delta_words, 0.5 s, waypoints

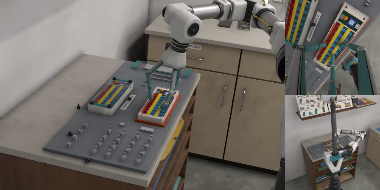R 108 704 1440, -21 98 6, 94 22 -26, 49, tips 0 -31 199, 25 17 200, -26 17 200. Base. Camera 757, 3 43 90, 100 -7 0

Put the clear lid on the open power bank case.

R right 10 up 17 away 118 ccw 27 tipright 4 open 63t500467500i531515499m470515499 B500500500
